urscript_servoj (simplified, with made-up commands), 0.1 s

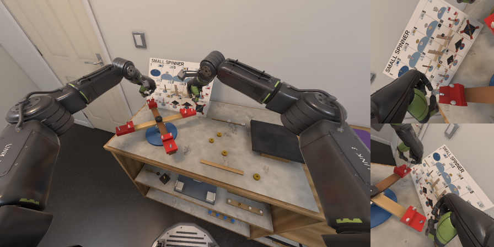R joints 94 16 -81 70 71 -68 32, 626 -4 180, 0 0 -100, 91 42 0, 4, tips 18 33 106, 18 59 108, 7 43 68, -10 41 61, -21 40 55. L joints 92 32 -86 56 81 -54 -12, 711 244 149, 17 20 -96, -84 55 -4, 4, tips 17 -33 106, 18 -60 108, 6 -43 69, -10 -41 61, -22 -40 55. Torso joints 383. Base. Head 3 44. Camera 107 6 517, 72 4 -69, 5 -100 0
right: servoj([1.6371, 0.2717, -1.4206, 1.2179, 1.2428, -1.1873, 0.5537])
right: rq_move(246)
right: set_thumb([0.018, 0.033, 0.106])
right: set_index([0.018, 0.059, 0.108])
right: set_middle([0.007, 0.043, 0.068])
right: set_ring([-0.010, 0.041, 0.061])
right: set_little([-0.021, 0.040, 0.055])
left: servoj([1.6092, 0.5619, -1.5013, 0.9735, 1.4176, -0.9451, -0.2172])
left: rq_move(245)
left: set_thumb([0.017, -0.033, 0.106])
left: set_index([0.018, -0.060, 0.108])
left: set_middle([0.006, -0.043, 0.069])
left: set_ring([-0.010, -0.041, 0.061])
left: set_little([-0.022, -0.040, 0.055])
set_torso([0.383])
set_base([0.000, 0.000, 0.0000])
set_head([0.0531, 0.7597])

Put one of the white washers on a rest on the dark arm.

right: servoj([1.6343, 0.2767, -1.4201, 1.2202, 1.2423, -1.1855, 0.5510])
right: rq_move(253)
right: set_thumb([0.017, 0.034, 0.106])
right: set_index([0.018, 0.056, 0.107])
right: set_ring([-0.010, 0.042, 0.060])
left: servoj([1.6087, 0.5608, -1.5024, 0.9789, 1.4134, -0.9443, -0.2093])
left: rq_move(252)
left: set_thumb([0.017, -0.035, 0.105])
left: set_index([0.018, -0.059, 0.107])
left: set_middle([0.006, -0.044, 0.068])
left: set_ring([-0.010, -0.041, 0.062])
set_base([0.000, 0.000, 0.0002])
